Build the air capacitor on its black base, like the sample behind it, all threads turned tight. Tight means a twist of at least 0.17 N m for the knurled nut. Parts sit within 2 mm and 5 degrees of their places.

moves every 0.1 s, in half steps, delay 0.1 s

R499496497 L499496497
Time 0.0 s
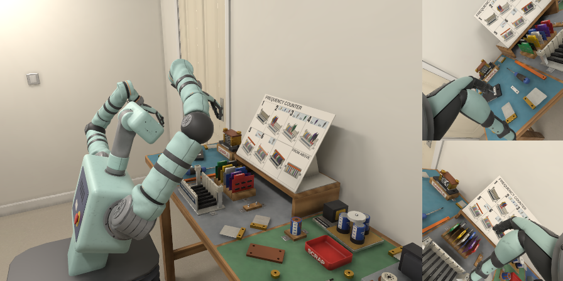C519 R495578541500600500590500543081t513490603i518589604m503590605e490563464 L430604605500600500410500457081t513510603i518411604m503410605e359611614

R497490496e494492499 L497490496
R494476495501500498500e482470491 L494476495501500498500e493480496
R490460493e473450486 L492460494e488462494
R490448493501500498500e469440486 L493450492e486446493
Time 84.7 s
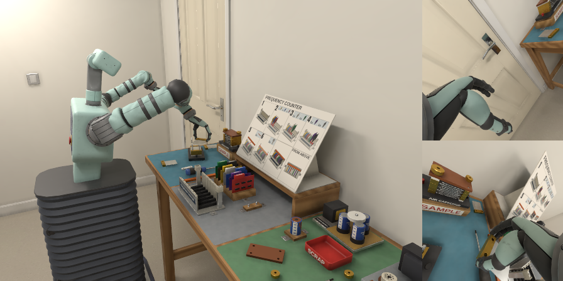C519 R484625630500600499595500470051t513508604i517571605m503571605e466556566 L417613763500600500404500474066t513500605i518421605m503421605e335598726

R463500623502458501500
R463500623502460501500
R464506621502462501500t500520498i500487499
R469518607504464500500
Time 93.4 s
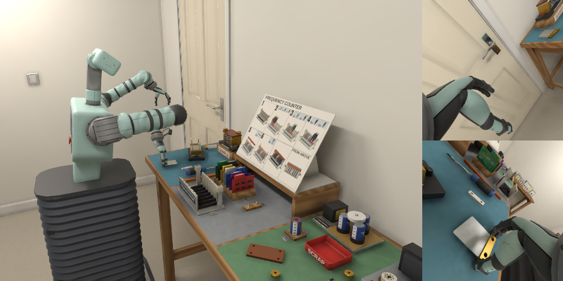C519 R436658627500600500532500405057t513504605i518574606m504573606e460587592 L417613763500600500404500474066t513500605i518421605m503421605e335598726

Rt500504500i500496500m500495500
Rt500499500i500496500m499500500
Ri500500499m500501500
Rt500507500i500497500m500497499
Rt500516499i500493500m500494499
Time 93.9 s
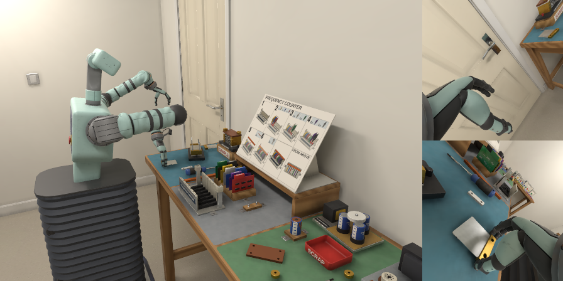C519 R436658627500600500532500405055t513504605i518571605m503571606e460587592 L417613763500600500404500474066t513500605i518421605m503421605e335598726

Rt501522498i500489500m500492499
Rt501520498i499489499
Rt501520498i499487499m500491499
hold
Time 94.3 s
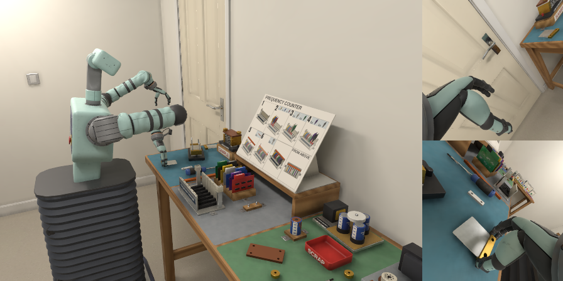C519 R436658627500600500532500405051t513507605i518570606m503570605e460587592 L417613763500600500404500474066t513500605i518421605m503421605e335598726

hold
R499474497
R499446497
R505414498500494500500e504442488
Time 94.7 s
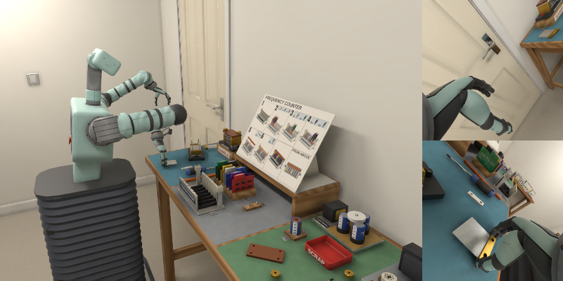C519 R436654627500600500532500405051t513506605i517570606m503570605e460583591 L417613763500600500404500474066t513500605i518421605m503421605e335598726

R518394500500484500500e499420484
R540408504500464500500e492406480
R560432510500444500500
R567456518498436499500
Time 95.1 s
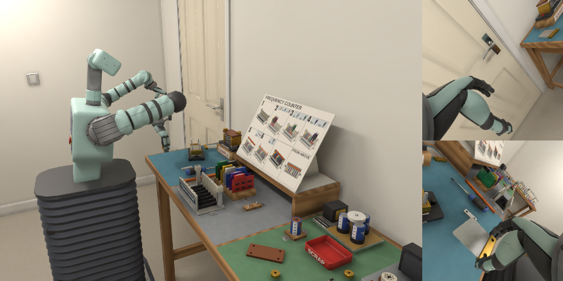C519 R443635628500600501551501414051t513506605i517570606m503570605e460564586 L417613763500600500404500474066t513500605i518421605m503421605e335598726

R571472524498434499500
R570480530500432500500
R566482533501430498500
R565482535501430498500
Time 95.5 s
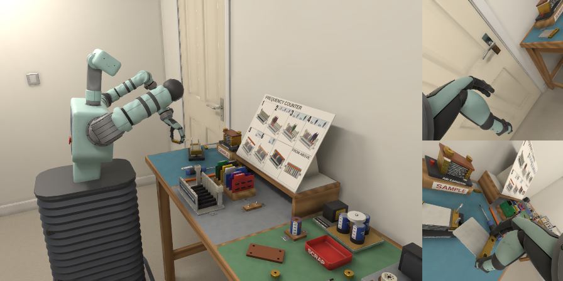C519 R458630635499600499586500450051t513506605i517570606m503570605e459557581 L417613763500600500404500474066t513500605i518421605m503421605e335598726

R564486537501432498500e521506468
R566494537503432499500e527522469
R561504535503438499500e529532470
R540522522503458499500e523534485
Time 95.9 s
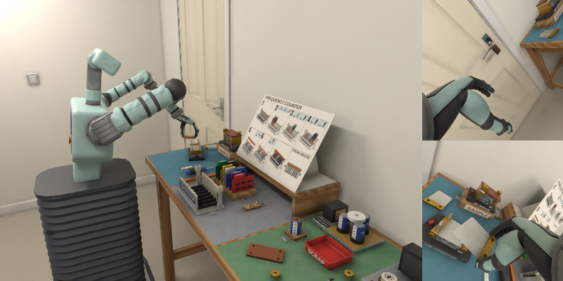C519 R472628643500600499600500499051t513506605i517570606m503570605e464559574 L417613763500600500404500474066t513500605i518421605m503421605e335598726

R518536509503480499500
R504524502
R498508499500498500500
hold
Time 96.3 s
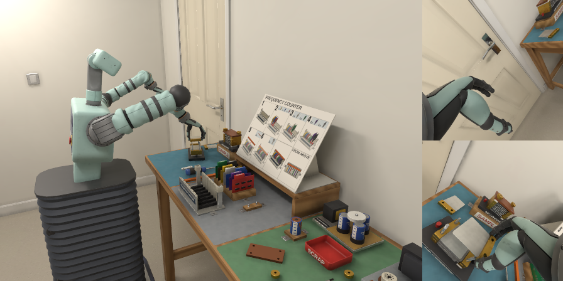C519 R477633646501600500599499513051t513506605i517570606m503570605e466563573 L417613763500600500404500474066t513500605i518421605m503421605e335598726

Rt500521497
hold
hold
hold
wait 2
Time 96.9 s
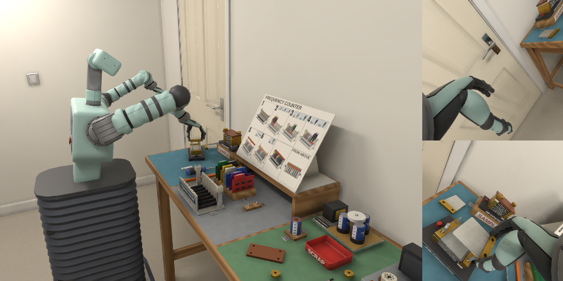C519 R477634646500600499599500514051t513507604i517570606m503570606e466563573 L417613763500600500404500474066t513500605i518421605m503421605e335598726

R500496500505500498500
R500498500508500497500
R499502497
R499504497
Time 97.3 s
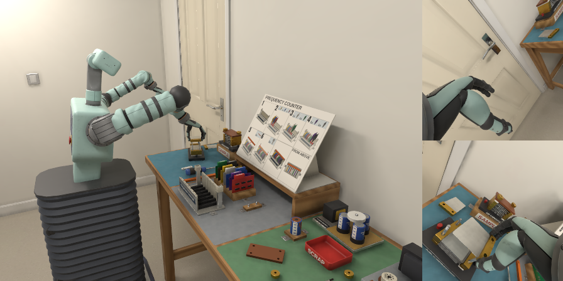C519 R477634646502600503599498513051t513507604i517570606m503570606e467564573 L417613763500600500404500474066t513500605i518421605m503421605e335598726

R499506497
R499504497
R499502497
hold
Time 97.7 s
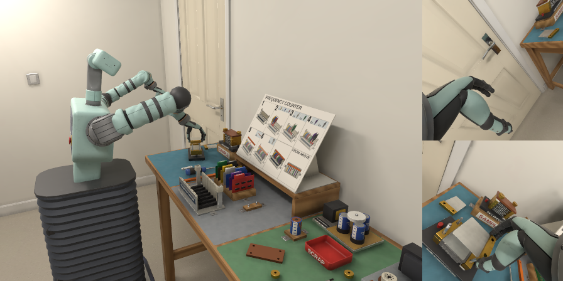C519 R477636646502600503599498513051t513507604i517570606m503570606e467565573 L417613763500600500404500474066t513500605i518421605m503421605e335598726

R499496497
hold
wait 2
R499504497
R499510497
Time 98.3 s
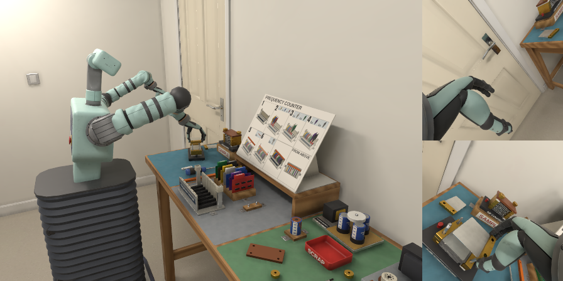C519 R477636646502600503599498513051t513507604i517570606m503570606e467565573 L417613763500600500404500474066t513500605i518421605m503421605e335598726

R499512497
R499514497
R499524497
R499536497
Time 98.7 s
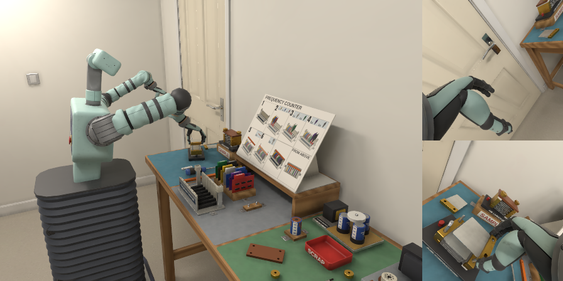C519 R477639646502600503599498513051t512507604i517570606m503570605e467567574 L417613763500600500404500474066t513500605i518421605m503421605e335598726

R501532498
R499518497502500501500
R497506496
R497500496
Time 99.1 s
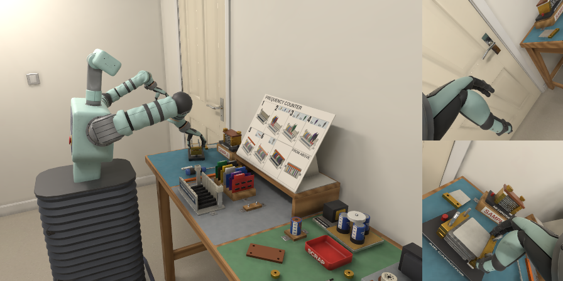C519 R477646646501600503599498513051t512506604i517569606m503570606e468571575 L417613763500600500404500474066t513500605i518421605m503421605e335598726

hold
hold
Rt501516499i500491499m501494499
Rt500505500i500497500m500498500
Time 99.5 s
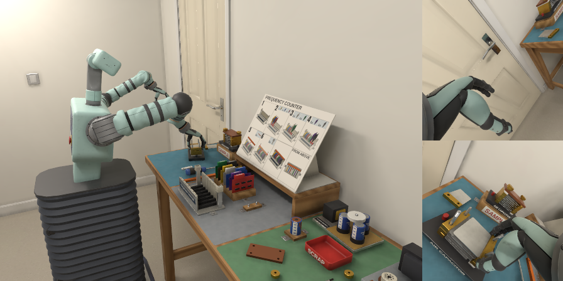C519 R477646646501600503599498513051t512506604i518569606m503570606e468571575 L417613763500600500404500474066t513500605i518421605m503421605e335598726

Rt500499500i500501500m500501500
Rt500499500i500501500m500501500
Rt500498500i500502500m500502500
Rt500498500i500502500m500502500
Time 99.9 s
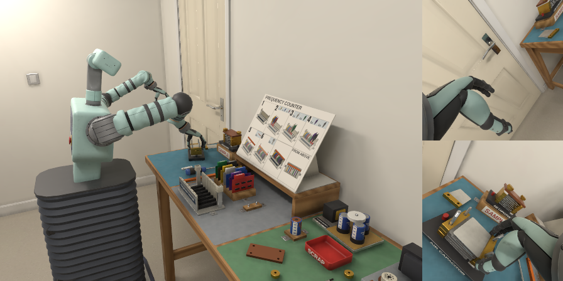C519 R477646646501600503599498513054t512504604i518571606m503571606e468571575 L417613763500600500404500474066t513500605i518421605m503421605e335598726

Rt500495500i499506500m500507500
Ri500506500m500507500
Rt500497500i500505500
hold
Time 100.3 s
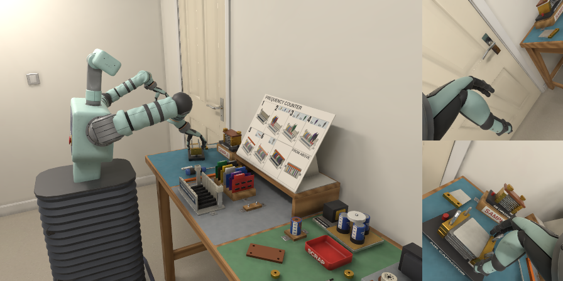C519 R477646646501600503599498513065t512500604i518577606m503578606e468571575 L417613763500600500404500474066t513500605i518421605m503421605e335598726

hold
hold
R499494497
R499478497
R499456497
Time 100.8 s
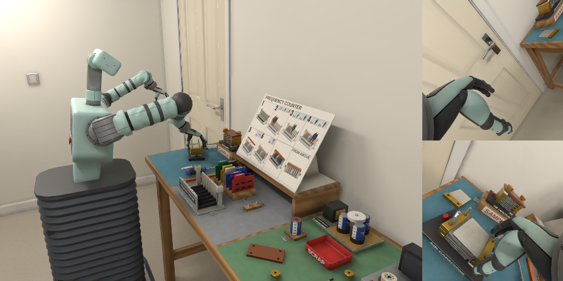C519 R477644646501600503599498513067t512499604i518578606m503579606e468570574 L417613763500600500404500474066t513500605i518421605m503421605e335598726

R499432497
R499418497
R499430497
R500450496
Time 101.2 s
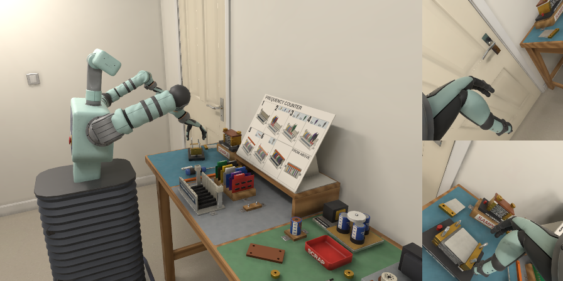C519 R477629646501600503599498513067t512499604i518578606m503579606e466561572 L417613763500600500404500474066t513500605i518421605m503421605e335598726

R499474497
hold
hold
hold
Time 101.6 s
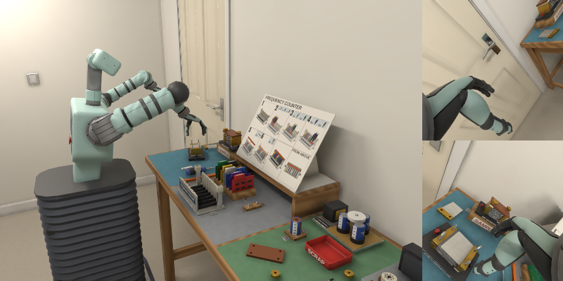C519 R477627646501600503599498513067t512499604i518578606m503579606e465559571 L417613763500600500404500474066t513500605i518421605m503421605e335598726

hold
Ri499502499m501495499
Rt501496500i498506499m501480493
Rt500493500i496509499m501462475
Rt500491499i496509499m502464462
R499496497m501479465
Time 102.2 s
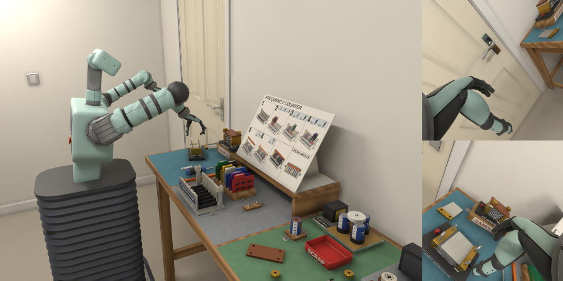C519 R477627646501600503599498513061t512494604i515586605m504549591e465559571 L417613763500600500404500474066t513500605i518421605m503421605e335598726

Rm500493480
Rm500499493
Rm500500497
R503498495t500502501i499497501
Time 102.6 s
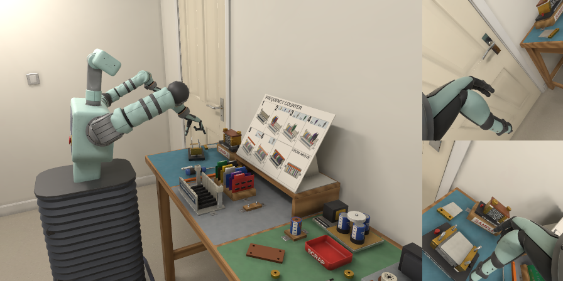C519 R477626646501600503599498513060t512490603i513588604m505537564e465559571 L417613763500600500404500474066t513500605i518421605m503421605e335598726

R524496487496496498500t500507501i499492499
R550496476492492498500t501510498i500488493e514514476
R581496462489486499500t500512494i500488489e519516462
R606494452487480498500i500490487e518512455
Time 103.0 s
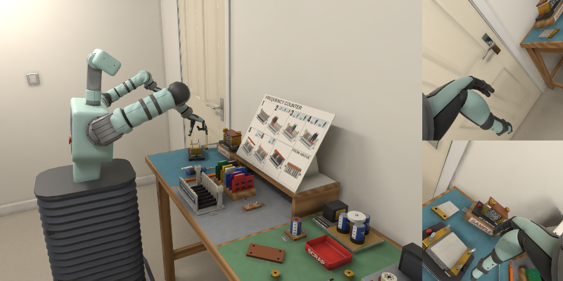C519 R485626643502600499598498518048t512496603i513576602m505537562e468561566 L417613763500600500404500474066t513500605i518421605m503421605e335598726

R615492448486478497500i501490492e518516455
R616494446484480496500t497498492i501490496
R618494447485480495500i501492499
R618498447486478493500t499499488
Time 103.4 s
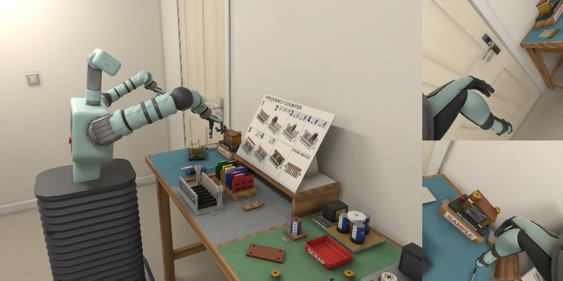C519 R511626632504599488594500533030t514508601i514563591m505537562e471564557 L417613762500600500404500474066t513500605i518421605m503421605e335598726

R613516449487478494500t500506492
R605540452487480494500t501510495
R579572463490486493500t501510497
R550594476494490495500t499500500i500498500
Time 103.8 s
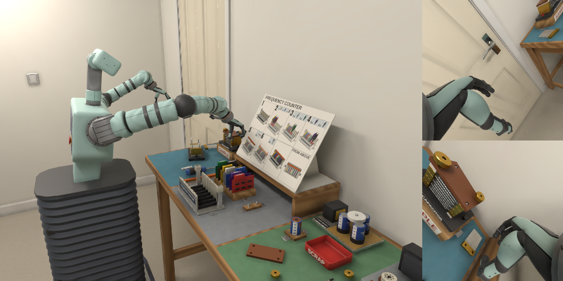C519 R535632621510597479588501547023t513513591i514560591m505537562e474574556 L417613763500600500404500474066t513500605i518421605m503421605e335598726

R524584487t500501499i501495499m500500498
R504560496t500502499i500501500m500499500
R496530498t501501499i500501500m500500501
R496508498501500498500t500503500i499503501
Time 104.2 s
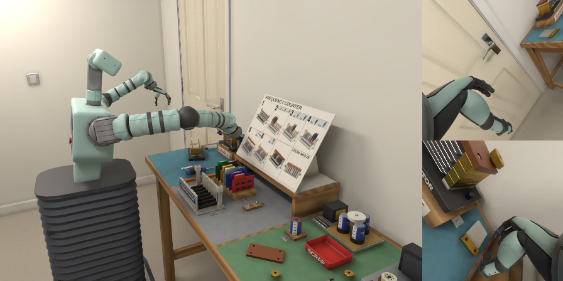C519 R540648619512597477587501550018t513516590i514558591m505537561e475583558 L417613763500600500404500474066t513500605i518421605m503421605e335598726

Rt500502500
Ri500501500
hold
hold
hold
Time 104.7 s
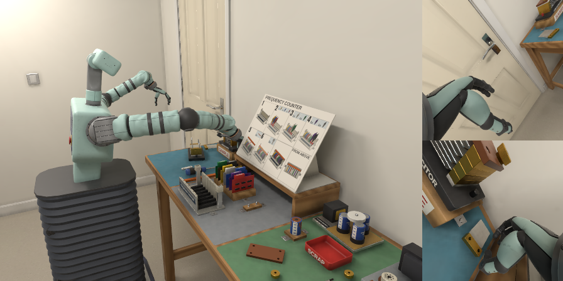C519 R540649619513597478587500550018t514519590i514560591m505537563e475583558 L417613763500600500404500474066t513500605i518421605m503421605e335598726

R496496498
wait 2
R497512496
R497526496
R498534499500498500500
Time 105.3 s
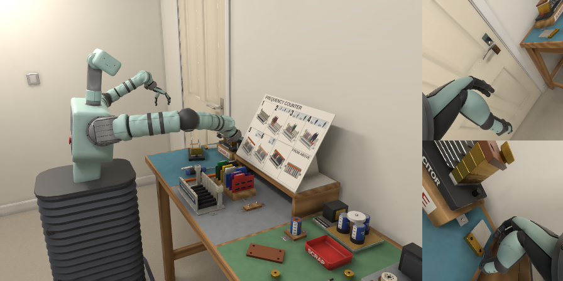C519 R540652619513597477587500550018t514519590i514560591m505537563e475585558 L417613763500600500404500474066t513500605i518421605m503421605e335598726

R498538499
R499534497
R498526499
R498512499
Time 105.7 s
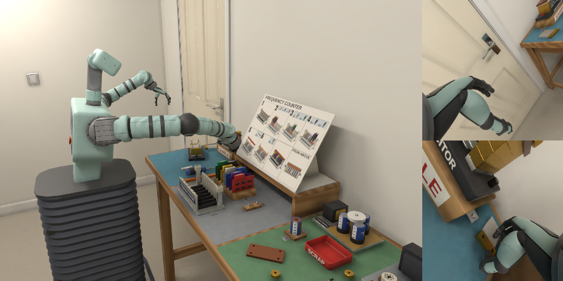C519 R540660620513597477586500551018t514519590i514560591m505537563e475590560 L417613763500600500404500474066t513500605i518421605m503421605e335598726

R497502496
hold
hold
Rt500502500i500497500
Rt501505500i501495500
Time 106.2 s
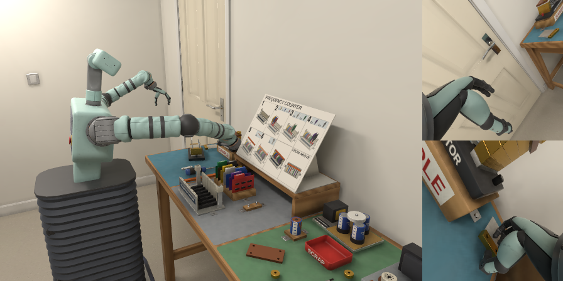C519 R540660620513597477586500551017t514519590i514560591m505537563e475590560 L417613763500600500404500474066t513500605i518421605m503421605e335598726

hold
Ri501495500
Ri500496500
Rt500501500i500496500
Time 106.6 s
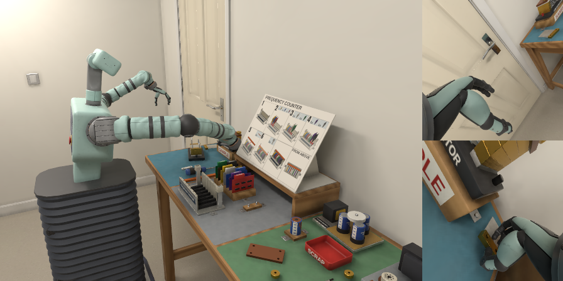C519 R540660620513597477586500551010t515523590i515554591m505537563e475590560 L417613763500600500404500474066t513500605i518421605m503421605e335598726

Rt500502500i500496500
Rt500503500i500496501
Rt500503500i500496501
Rt500499500i500500501
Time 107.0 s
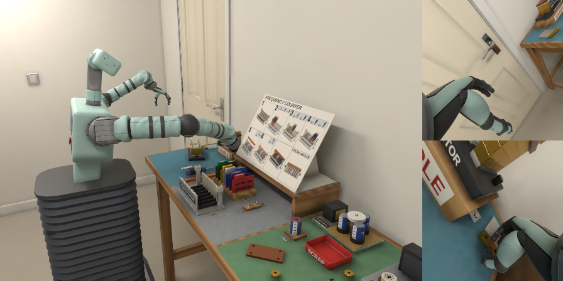C519 R540660620513597478586500551006t515525591i515551592m505537563e475590560 L417613763500600500404500474066t513500605i518421605m503421605e335598726

Rt500501499i500498499m500500499
Rt501504497i501496497m500500497
Rt501506497i501495497
Rm500500497
Rt500505499i501495499m500500497
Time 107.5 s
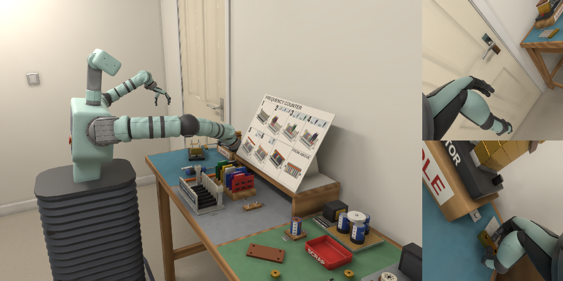C519 R540660620513597477586500551006t515525590i515550591m505537560e475590560 L417613763500600500404500474066t513500605i518421605m503421605e335598726

Rt500503499i500497499
Rt500502500i500498500m500500497
R499494497t500503499i500497499
R499474497i500498499m500500498
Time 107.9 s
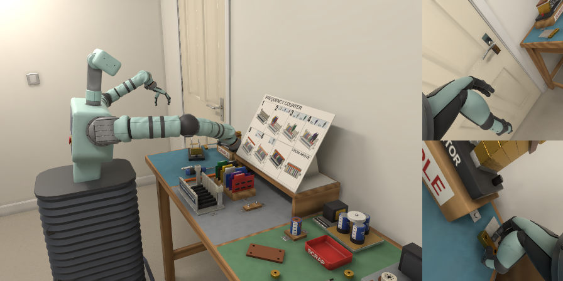C519 R540660620513597477586500551006t515525590i515550591m505537557e475590560 L417613763500600500404500474066t513500605i518421605m503421605e335598726

R496446496t500502499
R480416495502502501500t500503499i500498499
R458400495502504501500i500498500
R424416491500508500500t500501501i500499501m500500507
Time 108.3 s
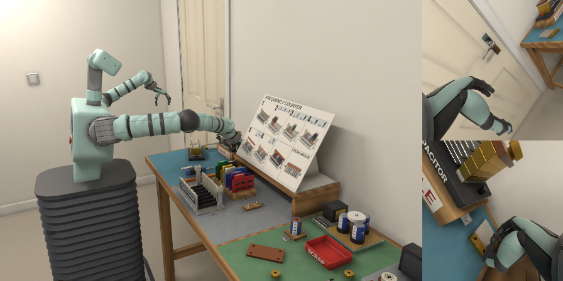C519 R537647619513597478587500550002t515528589i516548590m505537555e475578555 L417613763500600500404500474066t513500605i518421605m503421605e335598726

R396446488500514500500t500503501i500497501
R381476488499516502500t500504501i500496501m500500506
R377496488499516502500e492468494
R379506487499516502500t500504500i501496500e494478499
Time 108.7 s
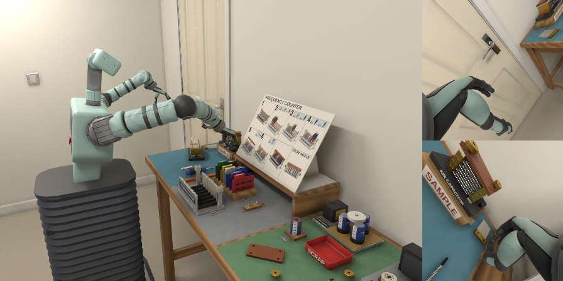C519 R514638618511597477591499542000t515531590i516545592m505537562e472566549 L417613763500600500404500474066t513500605i518421605m503421605e335598726

R422504490499510502500t500504500
R473500496t500504500
Rt500500499i500498498
Rt500502498i500496497m500500498
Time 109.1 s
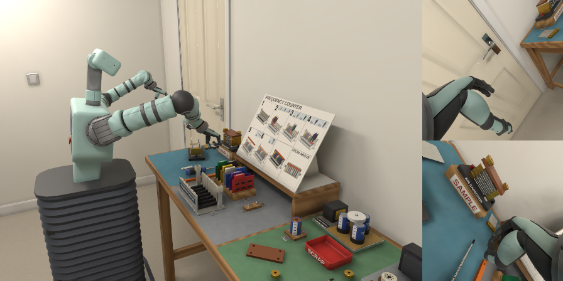C519 R501639616510597476593499536000t515534591i516543593m505537562e472564550 L417613763500600500404500474066t513500605i518421605m503421605e335598726

Rm500500497
R504498497502500501500t500502499i500498499m500500498
R522498500504500500500t500497500i500504500
R547502501508500502500t499489501i498514501m500500502
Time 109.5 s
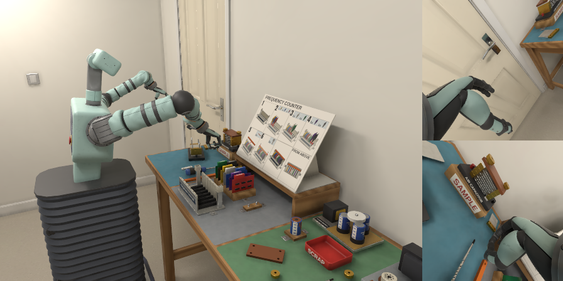C519 R502639617509597477593500536000t514533590i516543591m505537560e472565549 L417613763500600500404500474066t513500605i518421605m503421605e335598726

R572504503515502505500t500485501i498518500
R593506506519502507500t499487501
R605508505519500507500t500492501m500500501
R605512505520500505500t500497500
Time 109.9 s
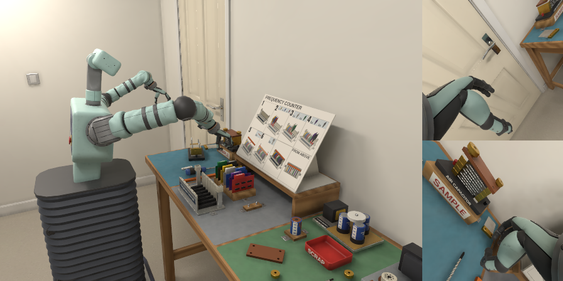C519 R520641619504599487594501535016t514520591i514560592m505537562e474573548 L417613763500600500404500474066t513500605i518421605m503421605e335598726

R593522506520502505500t500499499
R576532504516502504500
R542536501511500501500
R514530498
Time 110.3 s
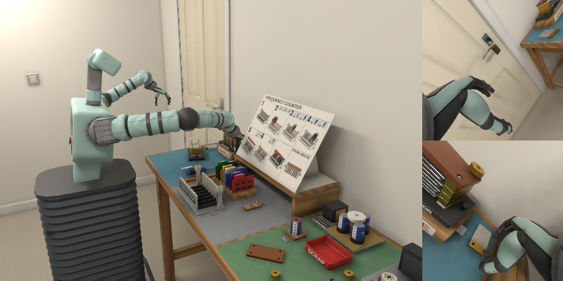C519 R538647620499600499594501534018t514518590i514561592m505537562e475584553 L417613763500600500404500474066t513500605i518421605m503421605e335598726

R501516498
hold
hold
hold
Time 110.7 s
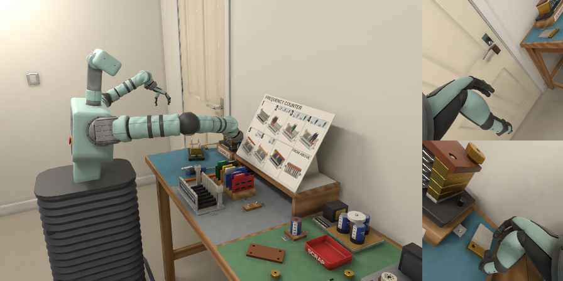C519 R539650621500600500594500535018t514518590i514561592m505537562e475586553 L417613763500600500404500474066t513500605i518421605m503421605e335598726

R499510497
R497522496
R497532496
R497534496
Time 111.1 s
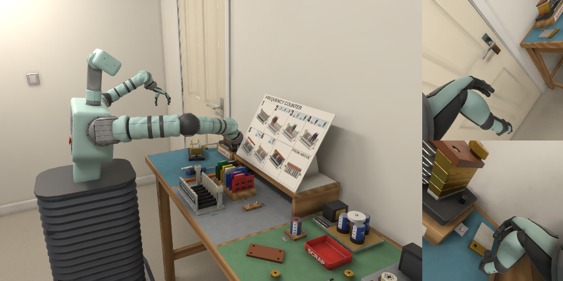C519 R539654621500600500594500535018t514518590i514561592m505537562e475589554 L417613763500600500404500474066t513500605i518421605m503421605e335598726

R496530498
R496524496
R497510496
hold
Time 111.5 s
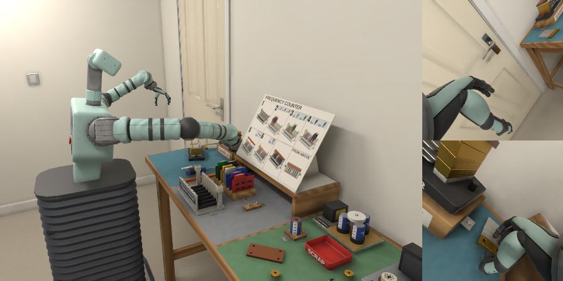C519 R539660620500600500594500535018t514518590i514561592m505537562e475592554 L417613763500600500404500474066t513500605i518421605m503421605e335598726

R497498496
R497498496
hold
hold
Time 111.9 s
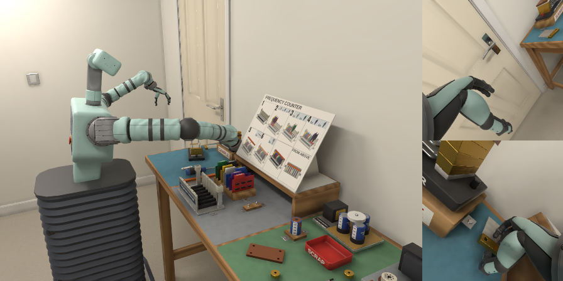C519 R539660620500600500594500535018t514518590i514561591m505537562e475592554 L417613763500600500404500474066t513500605i518421605m503421605e335598726

Rt500505500i500495500
hold
Rt501504500i501495500
Rt501502500i501495500
Ri501495500
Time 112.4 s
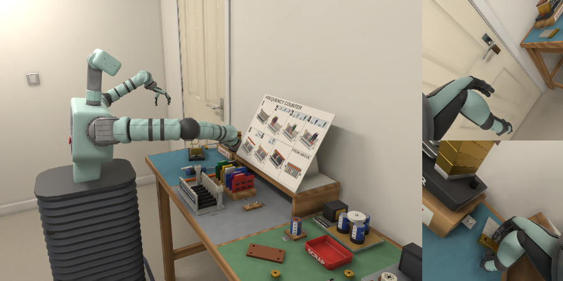C519 R539660620500600500594500535012t514522590i514556591m505537562e475592554 L417613763500600500404500474066t513500605i518421605m503421605e335598726

Rt500502500i500495500
Rt500503500i500495500
Rt500503500i500495500
Rt500499500i501497500
